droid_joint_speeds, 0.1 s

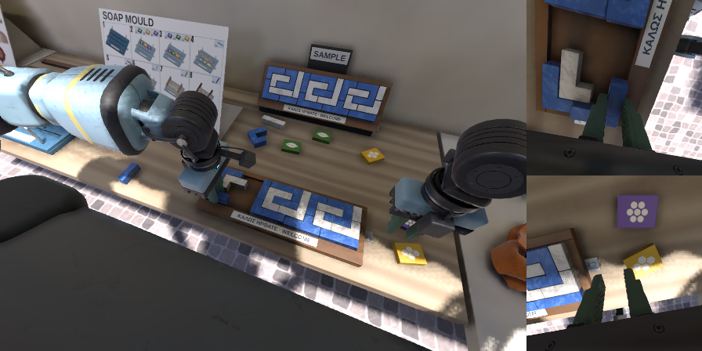R joints 117 43 -97 120 89 -85 -104, 422 -166 934, 0 0 -100, 1 -100 0, 25. L joints 115 56 -100 130 -96 82 -15, 382 224 906, 1 0 -100, -100 -1 -1, 18. Torso joints 427. Base. Head 21 53. Camera 172 27 1328, 56 21 -80, 36 -93 0

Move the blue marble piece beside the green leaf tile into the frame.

[0.00, 0.00, 0.00, 0.00, 0.00, 0.00, 0.00, 0.77, -0.05, -0.03, -0.02, -0.02, -0.06, -0.03, 0.02, 0.92, 0.000, 0.000, 0.000, 0.00, 0.00, 0.00]
